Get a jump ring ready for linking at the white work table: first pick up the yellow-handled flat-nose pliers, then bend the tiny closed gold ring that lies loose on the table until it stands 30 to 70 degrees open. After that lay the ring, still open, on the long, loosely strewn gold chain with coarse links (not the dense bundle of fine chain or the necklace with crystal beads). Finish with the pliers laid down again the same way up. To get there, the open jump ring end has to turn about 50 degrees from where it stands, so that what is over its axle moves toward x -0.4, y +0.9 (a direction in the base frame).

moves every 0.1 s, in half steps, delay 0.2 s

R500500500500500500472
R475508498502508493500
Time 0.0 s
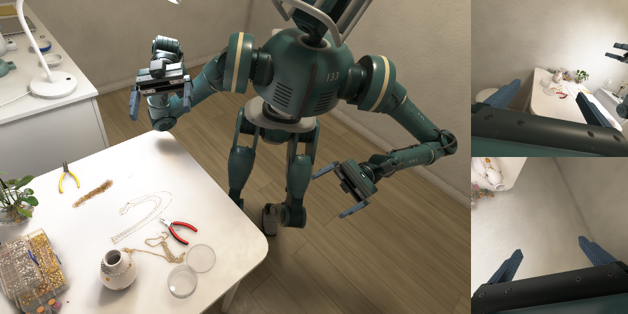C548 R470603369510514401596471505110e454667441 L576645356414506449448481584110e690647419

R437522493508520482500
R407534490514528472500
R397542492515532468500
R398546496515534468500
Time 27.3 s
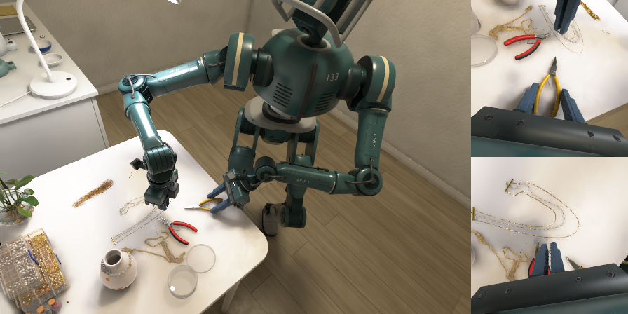C548 R471690364500600501513499599006e438637432 L502695374431571484478500598045e615657379

R539514509500470500500
R535516508500488500500
R526514506
R515508504
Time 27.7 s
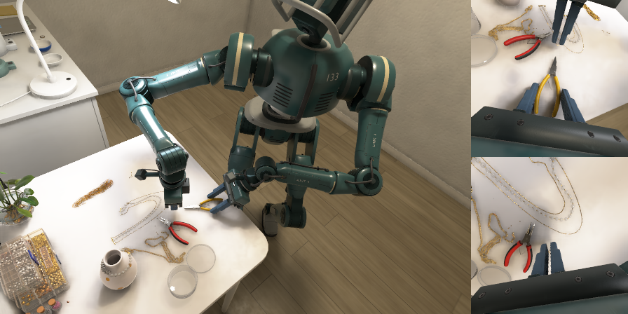C548 R478692366500600501479499598006e439639430 L502695374431571484478500598045e615657379

hold
R500500500
hold
hold
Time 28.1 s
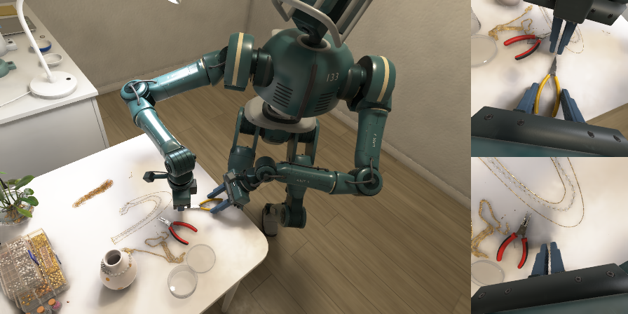C548 R481693367500600501478499598006e439640430 L502695374431571484478500598045e615657379

hold
R498504500
R498508499
R498510499
hold
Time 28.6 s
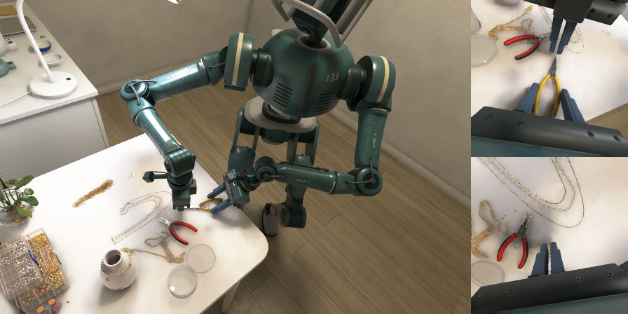C548 R481694367500600501479499598006e439640430 L502695374431571484478500598045e615657379

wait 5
R500500502
hold
R500502500
hold
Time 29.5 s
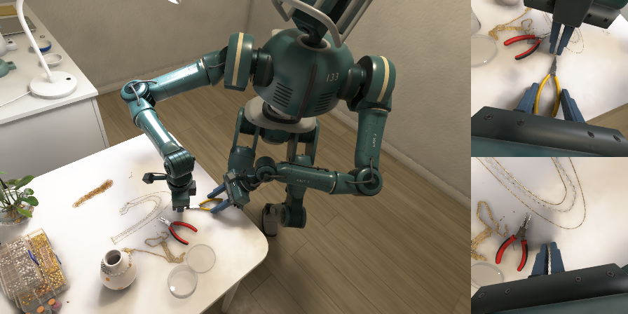C548 R481695367500600501479499598006e439640430 L502695374431571484478500598045e615657379

hold
hold
hold
R502500500
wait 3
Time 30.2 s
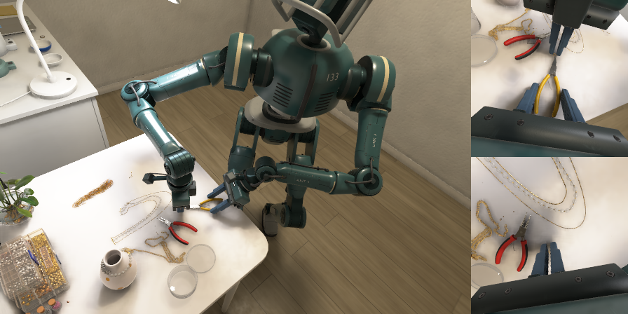C548 R481695367500600501479499598006e440640430 L502695374431571484478500598045e615657379

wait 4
R500502502
R500504502
hold
hold
hold
R500500498
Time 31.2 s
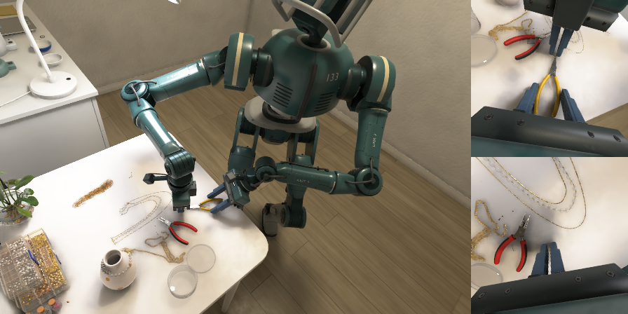C548 R481696367500600501479499598006e440641430 L502695374431571484478500598045e615657379

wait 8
R498498500
hold
R498500500
R500504500
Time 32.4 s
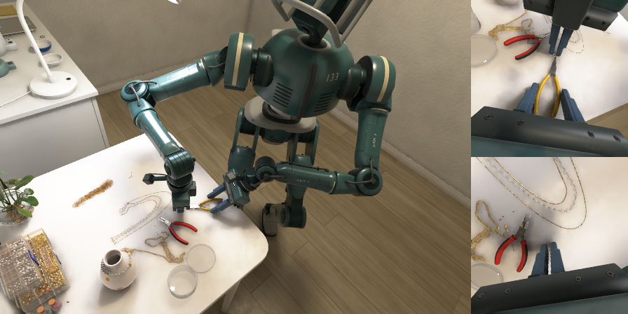C548 R481695367500600501479499598006e440640430 L502695374431571484478500598045e615657379

R500506500
R500506500
R500506500
R500508500
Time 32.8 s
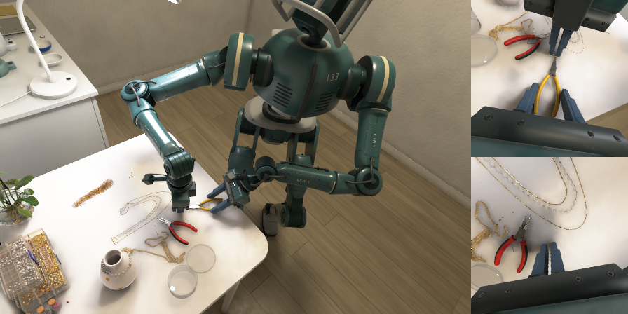C548 R481696367500600501479499598006e440641430 L502695374431571484478500597045e615657379

R500508502
R500510502
hold
R500502500
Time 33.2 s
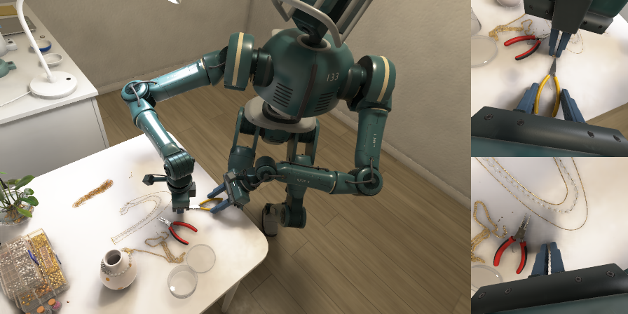C548 R481697367500600501479499598006e440641430 L502695374431571484478500598045e615657379

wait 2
R500498500 L500500500500500500500
R500496498
R500492498
R500488500
R500488500 L500500500
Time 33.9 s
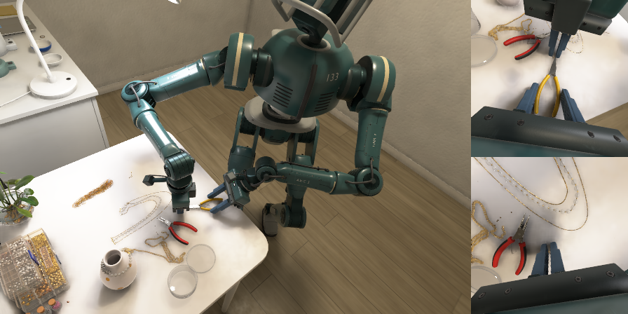C548 R481697367500600501479499598006e440641430 L502695374431571484478500598045e615657379

R500490500
hold
R500500502
R500504502
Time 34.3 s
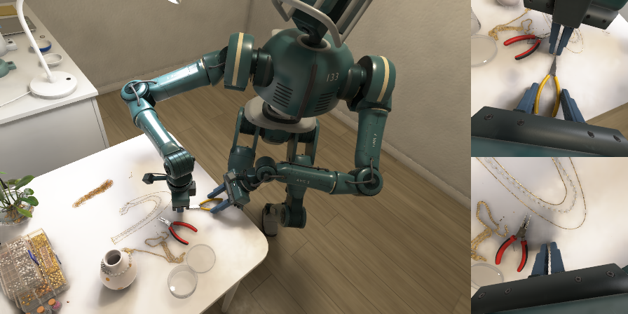C548 R481695367500600501479499598006e439640430 L502695374431571484478500598045e615657379

R500506500
hold
hold
hold
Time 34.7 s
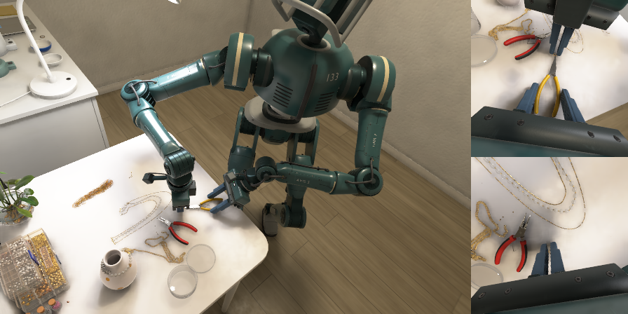C548 R481695367500600501479499598006e439640430 L502695374431571484478500598045e615657379

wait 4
R502500501
R502502501
hold
hold
hold
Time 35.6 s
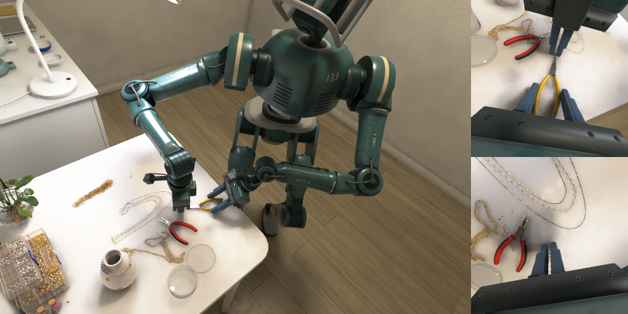C548 R481696367500600501479499598006e440641430 L502695374431571484478500598045e615657379

hold
hold
R500502500
hold
hold
hold
R498500500
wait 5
R500500498
hold
hold
hold
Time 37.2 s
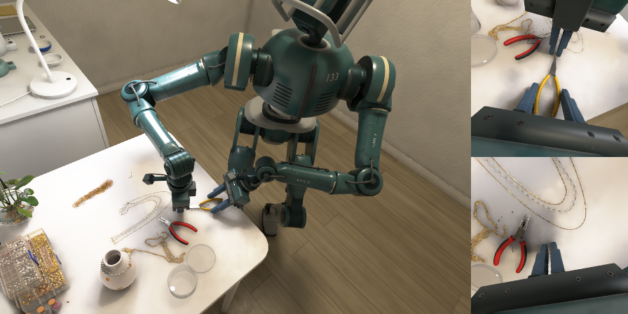C548 R481696367500600501479499598006e440641430 L502695374431571484478500598045e615657379

hold
R502500501
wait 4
R500502500
hold
R500504500
R500506500
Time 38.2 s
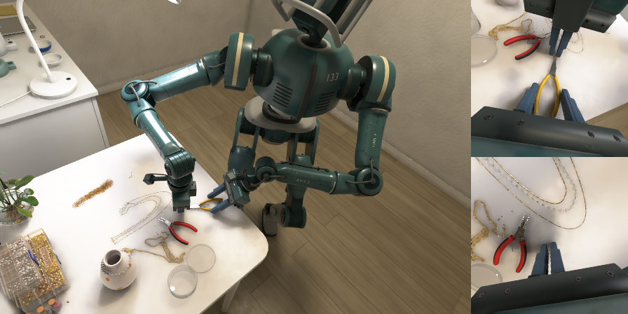C548 R481696367500600501479499598006e440641430 L502695374431571484478500598045e615657379

R500508500
R500508500
R500510500
hold
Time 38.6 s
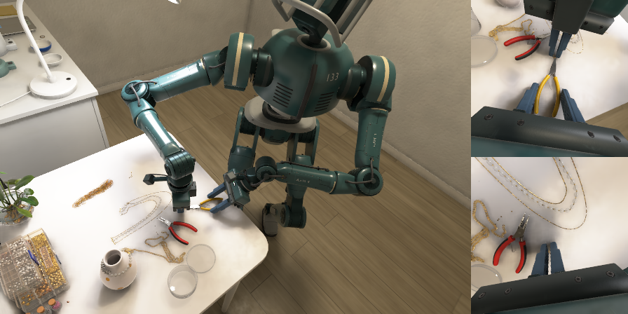C548 R481696367500600501479499598006e440641430 L502694374431571484478500598045e615657379

hold
hold
hold
hold
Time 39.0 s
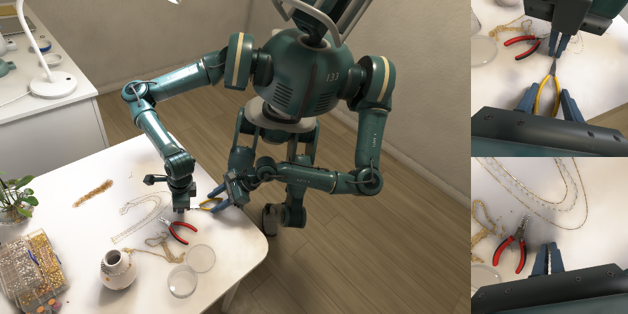C548 R481697367500600501479499598006e440641430 L502695374431571484478500598045e615657379

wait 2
R499504502
hold
R499506504
hold
R499508504
R499510506
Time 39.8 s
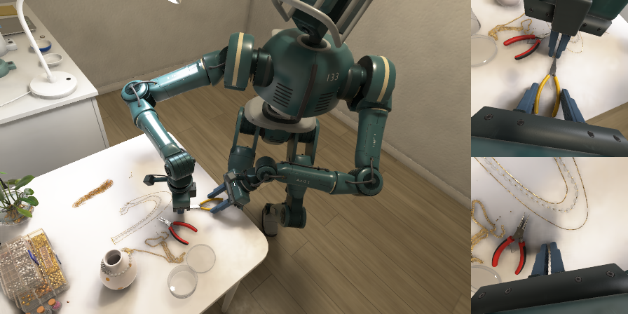C548 R481697367500600500479500598006e440641430 L502695374431571485478500598045e615657379

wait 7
R501504504
R500500502
R500496500
R500490500
R500488500
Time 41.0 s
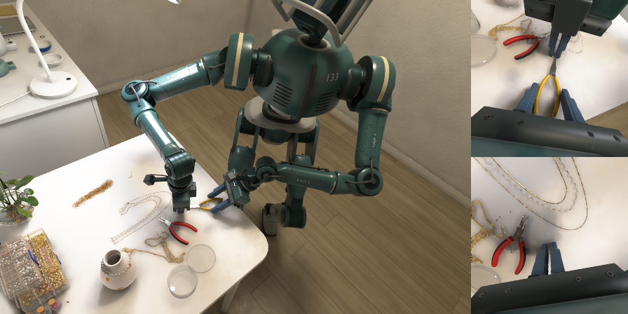C548 R481697367500600500479499598006e440641430 L502695374431571485478500598045e615657379

R500490500
R501494504
R499498506
R501500506
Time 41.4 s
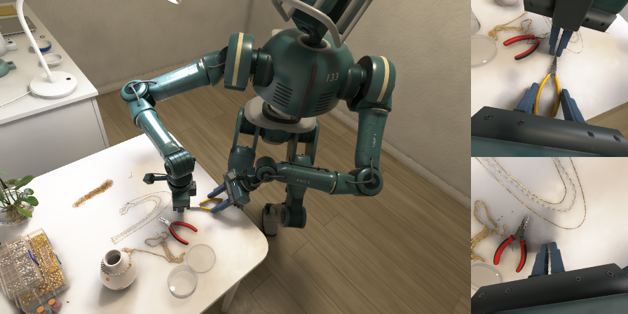C548 R481695367500600501479499598006e439640430 L502695374431571485478500598045e615657379

hold
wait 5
R502502500
R501502498
R498502499
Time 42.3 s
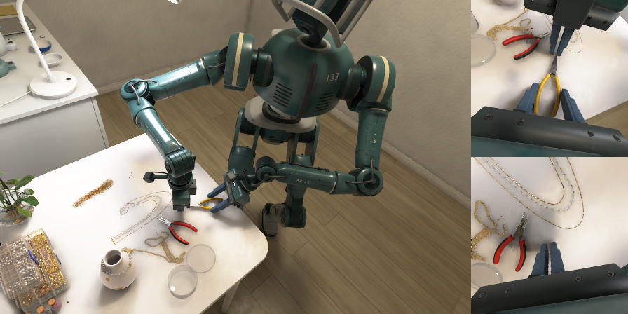C548 R481695368500600500479500598006e439640431 L502695375431571485479500598045e615657379

R496502499
R497502503 L500500498
R499500502
R499500502
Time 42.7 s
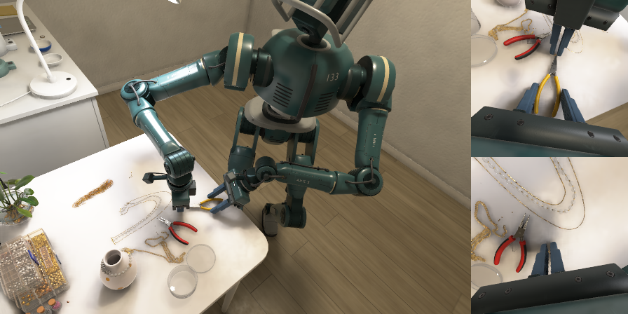C548 R480696367500600501479499598006e439640431 L502695374431571484478500598045e615657379

hold
hold
hold
hold
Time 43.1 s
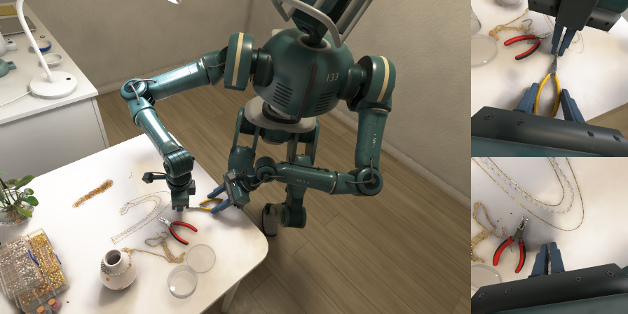C548 R480696368500600501479499598006e439640431 L502695374431571484478500598045e615657379

R498496500
R498494500
R498492500
R500492500
R504494499
R508498498
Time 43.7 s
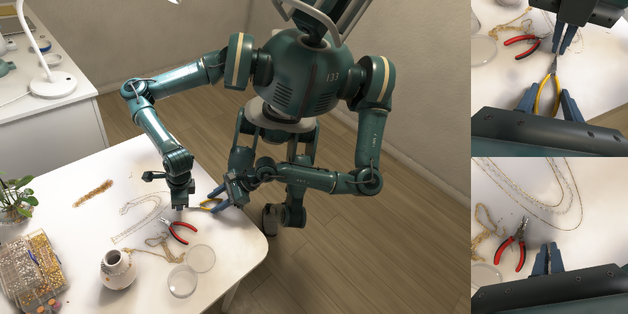C548 R480694368500600501478499598006e439639431 L502695374431571484478500598045e615657379

R508504498
R504508499
R500508500
R500506500
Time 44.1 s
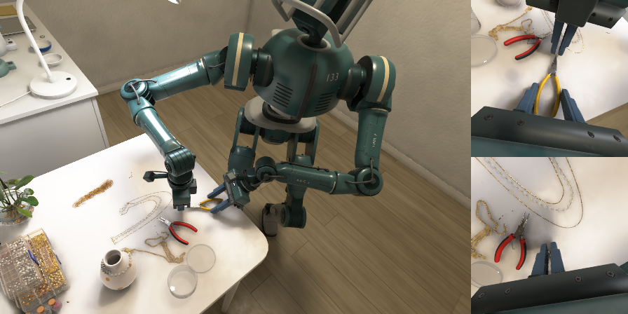C548 R481695368500600501479499598006e439640430 L502695374431571484478500598045e615657379

R500506500
R500508500
R500508500
R500506500
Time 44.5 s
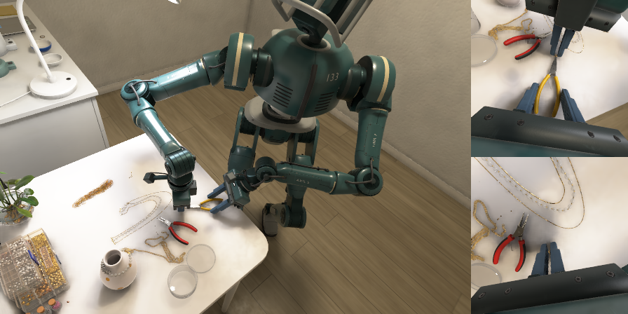C548 R481696368500600501479499598006e439640430 L502695374431571485478500598045e615657379

R500506500
R500508500
hold
hold
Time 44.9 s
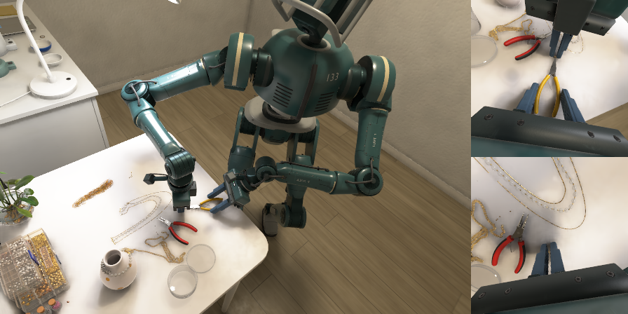C548 R481697368500600501479499598006e439641430 L502694374431571484478500598045e615657379

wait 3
R499506502
hold
R499508504
hold
R499510504
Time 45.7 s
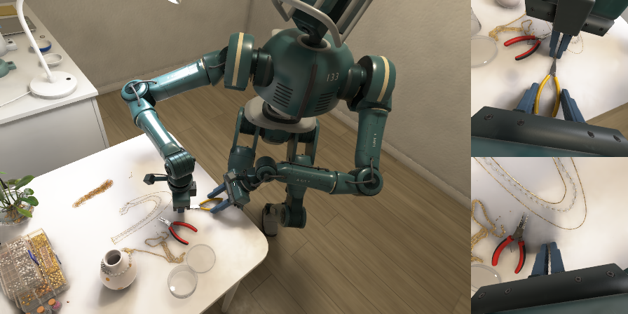C548 R481697367500600500479500598006e439641431 L502694374431571484478500598045e615657379

hold
R499512506
hold
R499510504
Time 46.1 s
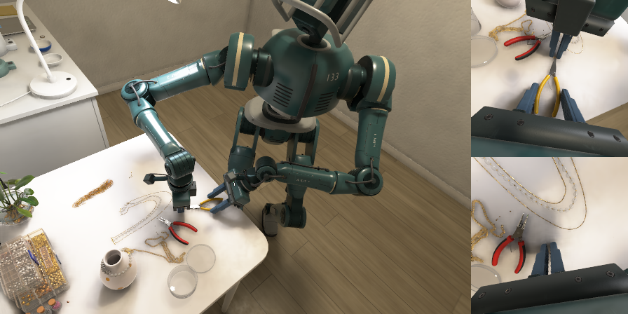C548 R481697368500600500479500598006e439641431 L502694374431571484478500598045e615657379

hold
hold
hold
hold
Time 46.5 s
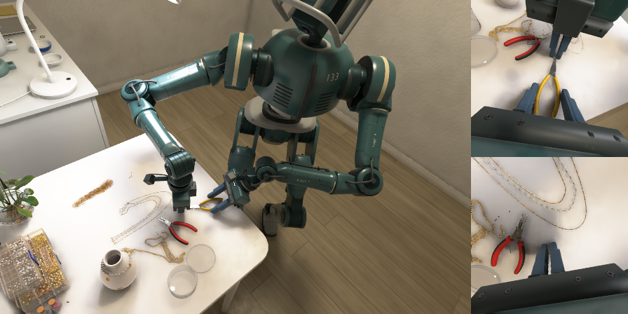C548 R481697368500600500479500598006e439641431 L502694374431571484478500598045e615657379

R500504502
R500500502
R500496502
R498490500
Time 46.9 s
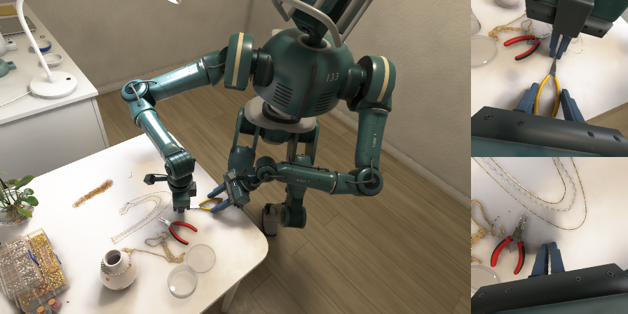C548 R481697368500600500479500598006e439641431 L502694374431571485478500598045e615657379

R496486499
R495480495
R494472483
R491468465
